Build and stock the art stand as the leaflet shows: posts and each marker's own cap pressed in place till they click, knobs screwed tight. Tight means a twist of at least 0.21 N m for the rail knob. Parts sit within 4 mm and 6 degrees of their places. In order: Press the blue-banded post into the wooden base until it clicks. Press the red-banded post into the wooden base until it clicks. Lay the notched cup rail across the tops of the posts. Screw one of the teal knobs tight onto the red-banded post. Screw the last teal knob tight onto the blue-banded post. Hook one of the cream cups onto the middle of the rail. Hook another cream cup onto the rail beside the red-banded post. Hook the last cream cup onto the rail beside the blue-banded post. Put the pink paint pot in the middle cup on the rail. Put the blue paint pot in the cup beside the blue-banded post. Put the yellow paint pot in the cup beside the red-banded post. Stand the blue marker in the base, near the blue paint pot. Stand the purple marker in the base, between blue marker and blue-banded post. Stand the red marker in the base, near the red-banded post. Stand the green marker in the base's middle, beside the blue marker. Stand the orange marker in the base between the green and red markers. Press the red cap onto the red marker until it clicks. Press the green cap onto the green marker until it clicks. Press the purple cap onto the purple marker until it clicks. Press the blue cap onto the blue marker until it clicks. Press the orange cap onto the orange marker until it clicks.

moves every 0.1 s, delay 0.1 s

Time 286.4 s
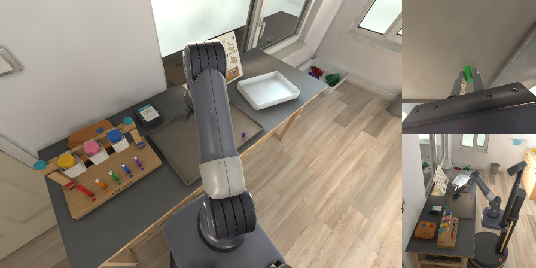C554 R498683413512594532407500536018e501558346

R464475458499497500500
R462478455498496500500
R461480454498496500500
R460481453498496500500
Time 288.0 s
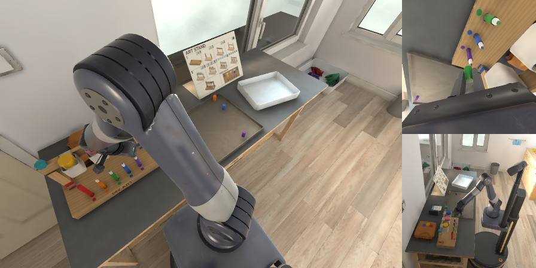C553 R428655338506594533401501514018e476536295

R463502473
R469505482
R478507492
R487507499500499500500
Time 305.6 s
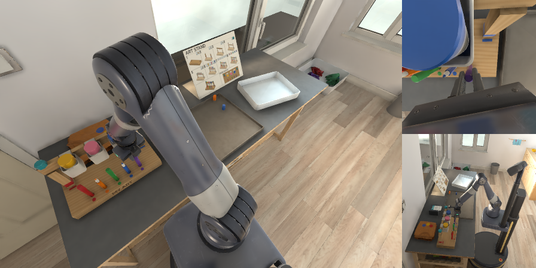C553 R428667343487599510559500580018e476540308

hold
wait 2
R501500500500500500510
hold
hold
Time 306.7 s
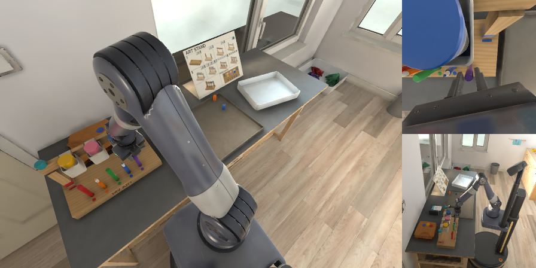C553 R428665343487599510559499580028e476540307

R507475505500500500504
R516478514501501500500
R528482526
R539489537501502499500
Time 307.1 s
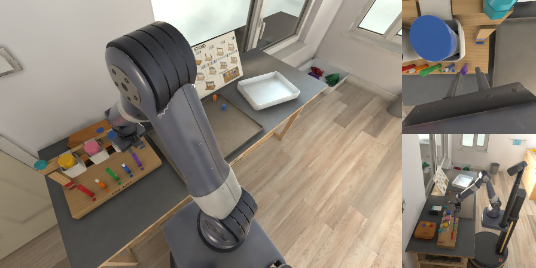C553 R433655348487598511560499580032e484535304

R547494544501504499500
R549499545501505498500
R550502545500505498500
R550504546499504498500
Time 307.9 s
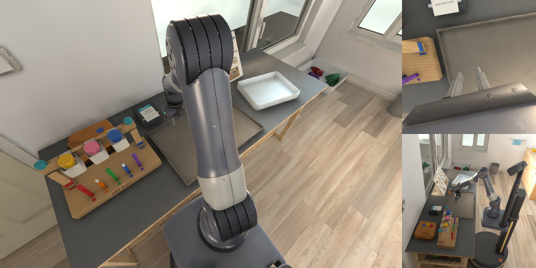C554 R474656386492599511569498573032e499538321

R549511546500504500500
R549512546499503500500
R548512545500503501500
R548513545
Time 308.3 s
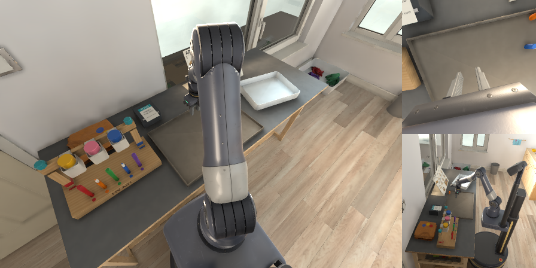C554 R495661406491599510572499569032e507546334

R548514544501502501500
R546516544501503501500
R546518544501503501500
R544519542501502501500
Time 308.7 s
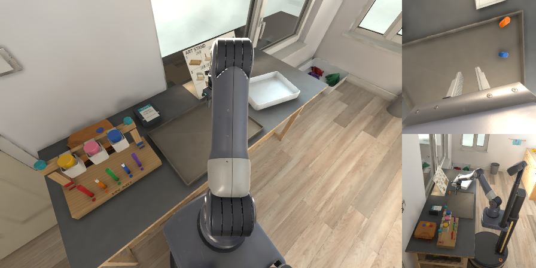C554 R515668425490599511575501566032e518558348

R540520538502501501500
R533520531502501500500
R525519523
R516517515
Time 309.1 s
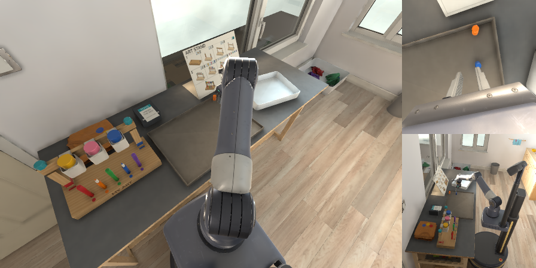C554 R531676440489599512576501565032e527576358

R509515508
R504510504
hold
R500500499501500500500
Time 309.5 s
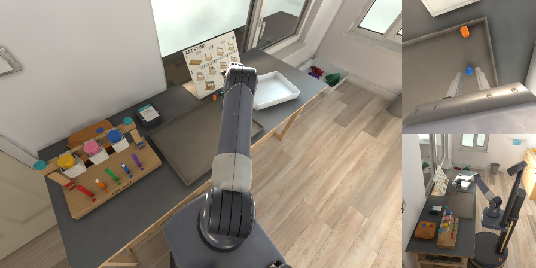C554 R535682444489599512576500565032e530585362

hold
hold
R499503498
R498510497
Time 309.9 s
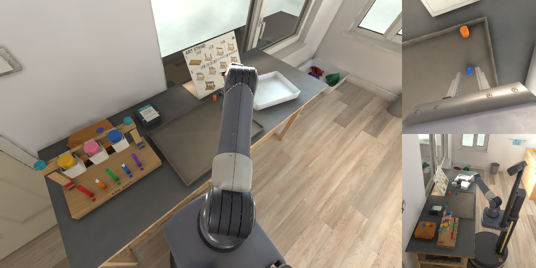C554 R535682444489599513576500565032e530585362

R498516497
R499520498
R500518499
R500515499
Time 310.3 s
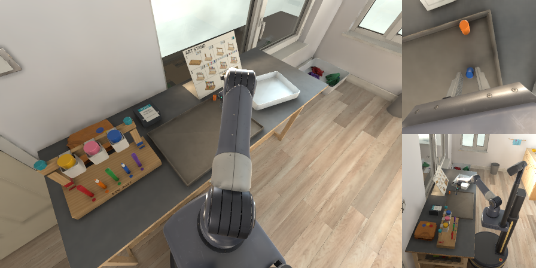C554 R535690443489599513576500565032e530588363

R500508500
hold
hold
R500499499500500500477
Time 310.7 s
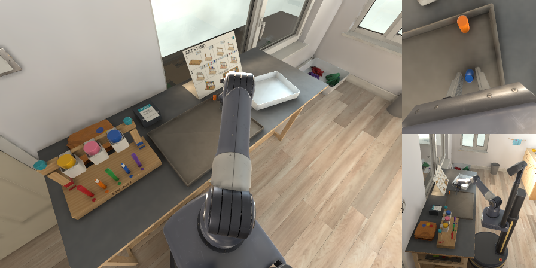C554 R535693443489599513576500565032e530591364

hold
hold
hold
hold
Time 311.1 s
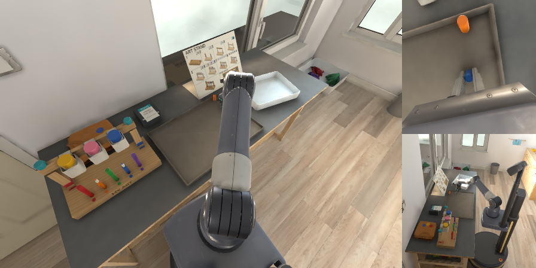C554 R535693443489599513576500565018e530591364

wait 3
R500498498
R499498498
hold
hold
R500497499
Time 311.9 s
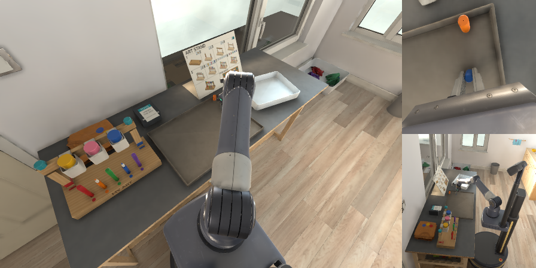C554 R534693443489599513576500565018e530591363

R500489499
R499479498
R494469492
R487464485
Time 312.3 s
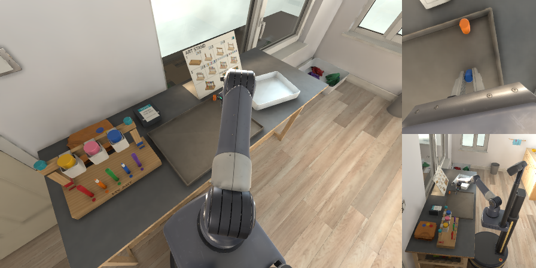C554 R534689443489599513576500565018e529588362

R478463475499500500500
R471467467498501499500
R465471460498501499500
R461474456498501499500
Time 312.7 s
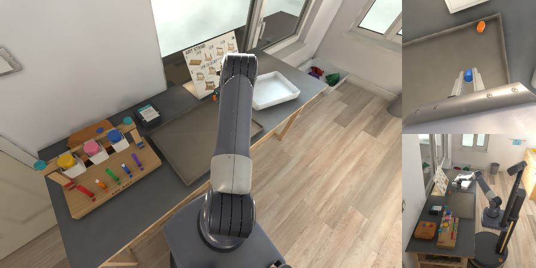C554 R525674433489599512576500564018e524570355

R460478455498502498500
R458481454498502498500
R458484454498501498500
R458485454499501499500
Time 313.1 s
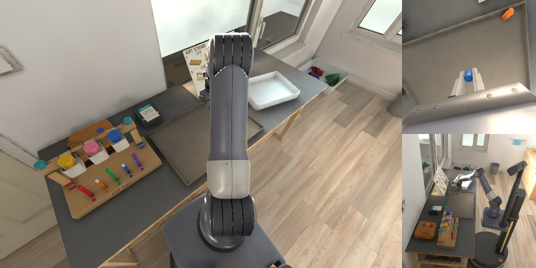C554 R508664414492599511578499563018e514552342

R457486453500501499500
R456488453500501499500
R455490454500501499500
R456491454
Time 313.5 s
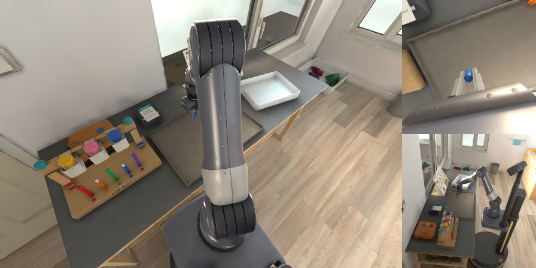C554 R489658395495599511579497561018e505541328

R455491454500500500500
R455492454501500500500
R455494455501500501500
R454495455501500502500
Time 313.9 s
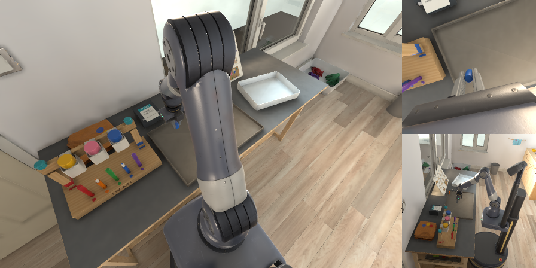C553 R470655375496599512579496561018e498535315

R453496456501500502500
R453497457501500502500
R453498457500499503500
R452499457500499503500
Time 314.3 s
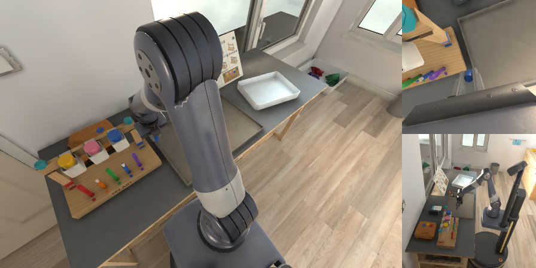C553 R449653356494599515580496560018e491533305

R452502460500499503500
R455504465499499503500
R460507473
R467508482499499501500
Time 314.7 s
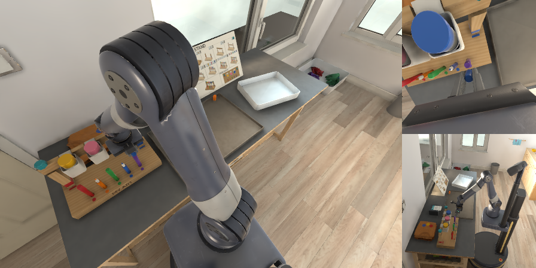C553 R429654339491598515579498562018e483534299

R477509491
R486508498
R494504502
R498501501
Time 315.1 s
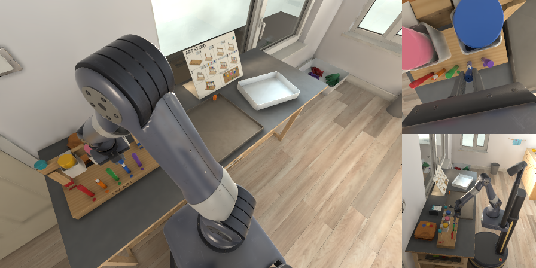C553 R418658334490599514578499562018e476537299

hold
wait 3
R502500501
R503500502
hold
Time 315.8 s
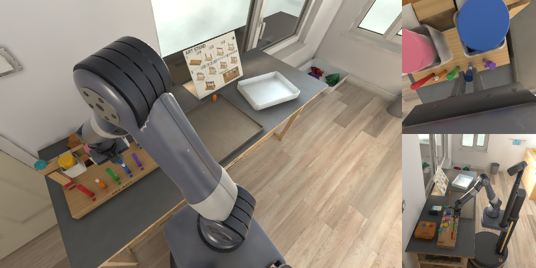C553 R417658334490598514578499562018e475538299

hold
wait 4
R501500500
R500502500
R500504500
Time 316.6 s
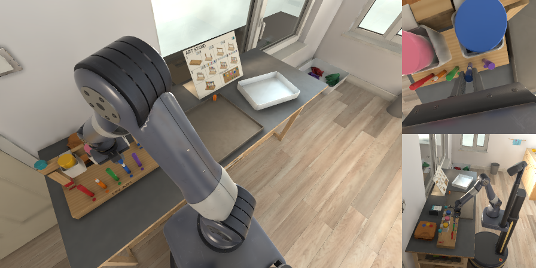C553 R418658335490598514578499562018e475538299

R501505500
R501506500499500501500
R501506500
R501505500500500500500
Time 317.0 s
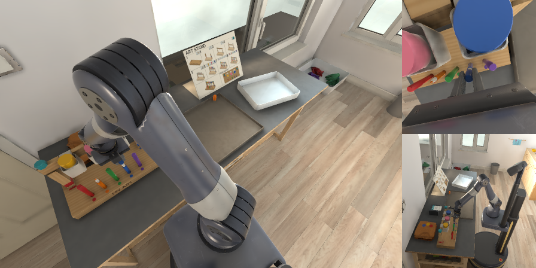C553 R418661335489599513578500562018e474539300

R501505500
R501505500
R501505500
R501505500
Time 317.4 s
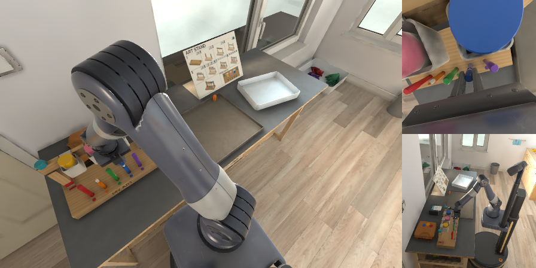C553 R418663335490599513578500562018e472540301

R501505500
R501505500
R501504500
R501503500
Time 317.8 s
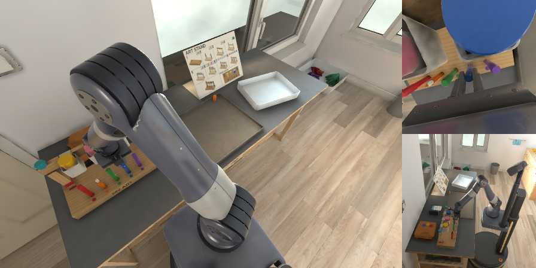C553 R418666335490599513578500562018e471541302

R501503500
R501503500
R501503500
R501504500
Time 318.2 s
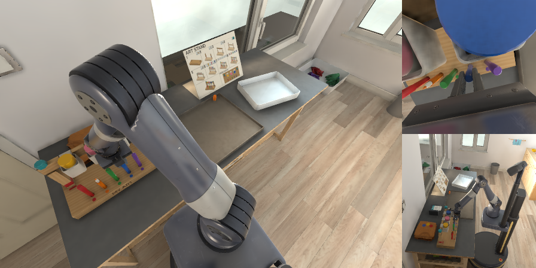C553 R417667335489599513578500562018e470542302

R502505500
R502506499
R501507499
R501500500
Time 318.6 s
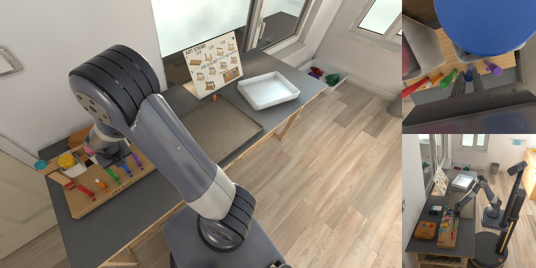C553 R417667335489598514578500562018e469542302

hold
hold
hold
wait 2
R501500500500500500510
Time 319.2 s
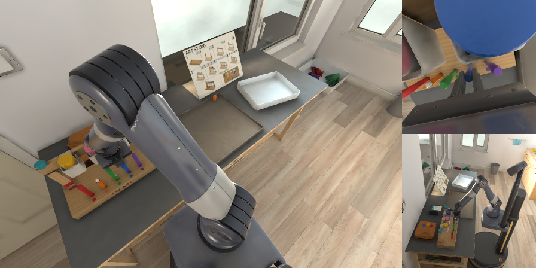C553 R417667335489599513578500562018e469542302

R502500499500500500509
hold
R501499500
R500497500
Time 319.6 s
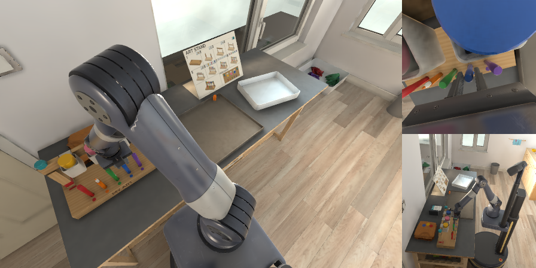C553 R418668335490599513578500562027e470542302

R501489500
R501479500
R502468502
R504461504500500501505
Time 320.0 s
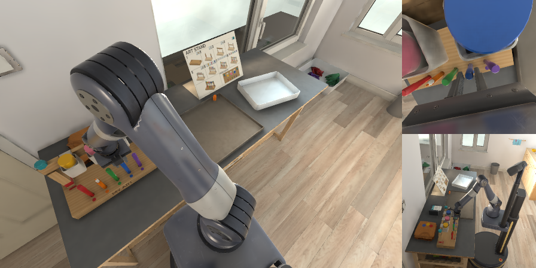C553 R418663335489599513578500562027e472540301

R511457512
R518458521500501502500
R527465532500501502500
R534473541499501502500
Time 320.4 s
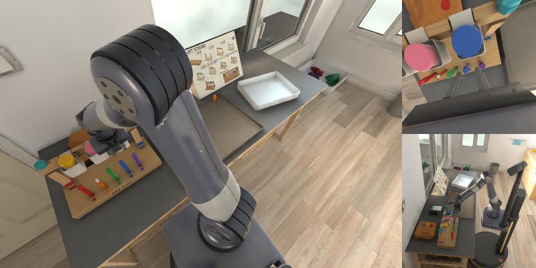C553 R421646340488598514579501562032e484533297

R537483545498501503500
R539490548498501504500
R541497549498501504500
R540501548498501505500
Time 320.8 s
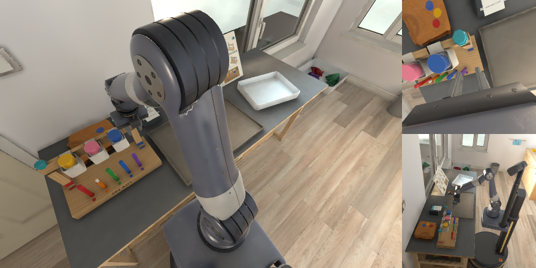C553 R437637359483598511579507561032e494531301

R540504549499500506500
R539507549501500507500
R538509548502500507500
R539510548503500507500
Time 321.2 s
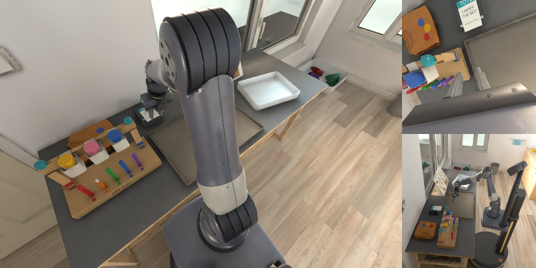C553 R454639380474596509578515560032e500533312

R539512549504500508500
R537513548505499508500
R538515549507499508500
R538516548508500507500
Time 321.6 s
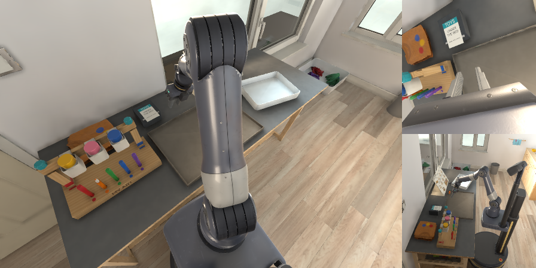C554 R470644401463592513576522562032e506539326

R537517547509500507500
R536517548511500507500
R536518548513501506500
R537520548514501505500
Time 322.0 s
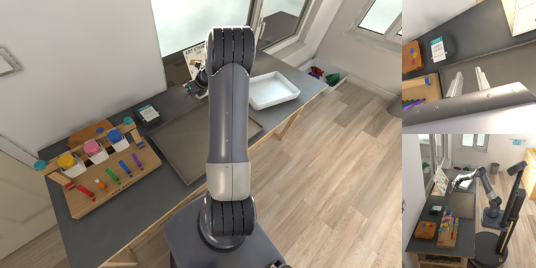C554 R487652422453585525573522565032e515550340

R537521548514501504500
R536522547515501503500
R536524547515501502500
R536525546514502501500
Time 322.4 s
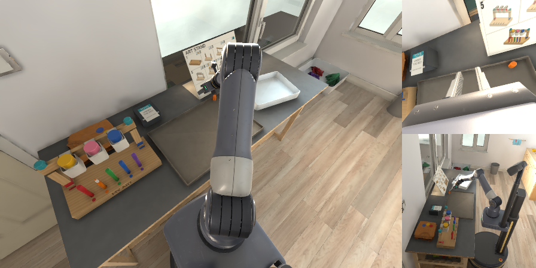C554 R503661443448575542573513568032e525564352

R532526541511502501500
R527525534509502500500
R520523526506501500500
R513519518503501500500
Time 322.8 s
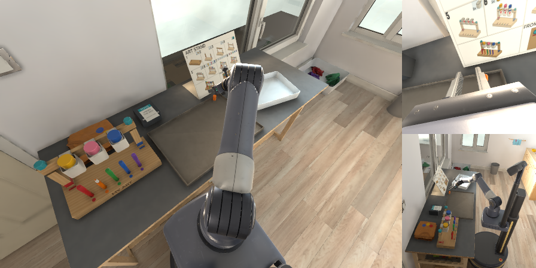C554 R517673460448566554574502567032e533584361

R507515510
R504512505501501500500
R501506502
hold
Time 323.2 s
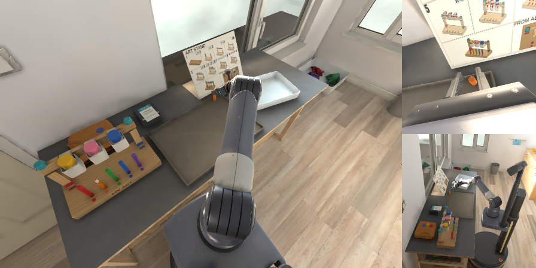C554 R522680466449565556574501567032e536595363

hold
hold
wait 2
R499499498
hold
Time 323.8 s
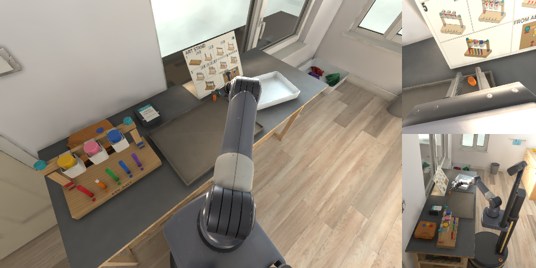C554 R522681466449565557575500567032e536596364

R499498498
hold
hold
hold
R500507499
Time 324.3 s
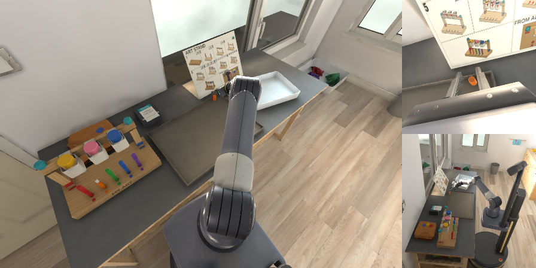C554 R521681466449565557575500567032e536595363

R500515499
R500520499
R500520499
R500518498
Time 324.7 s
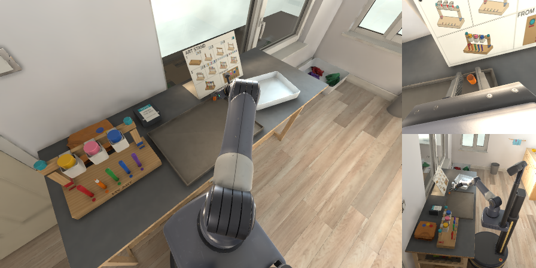C554 R521686466449565557575500567032e536600364

R500512499
hold
R500501499
hold
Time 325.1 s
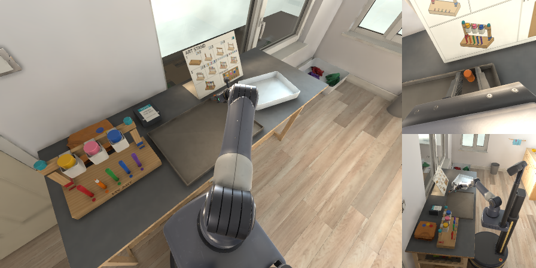C554 R521692466449565557575500567032e536604365

R500499499500500500477
hold
hold
hold
